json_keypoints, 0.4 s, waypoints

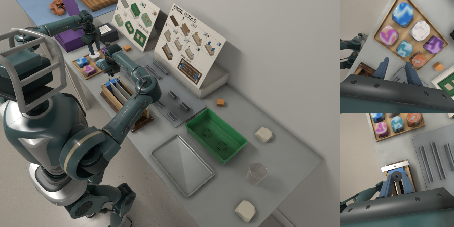R 450 180 178, 10 41 -91, 97 -23 0, 25. L 525 422 145, 0 -1 -100, 96 26 0, 45. Base. Camera -71 -669 1087, 46 39 -80, 66 -75 1
{"right": {"points": [438.8, 130.8, 287.0, 428.3, 185.2, 178.2, 472.2, 174.7, 178.0]}, "left": {"points": [525.1, 423.1, 265.0, 556.9, 431.0, 145.0, 494.1, 413.9, 144.9]}, "base": [0.0, 0.0, 0.000]}

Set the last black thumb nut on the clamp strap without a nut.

{"right": {"points": [441.4, 170.2, 258.0, 440.3, 222.1, 149.4, 460.3, 218.5, 149.4]}, "left": {"points": [525.1, 423.1, 264.9, 556.8, 430.9, 145.0, 494.0, 413.8, 144.9]}, "base": [0.0, -0.1, 0.000]}
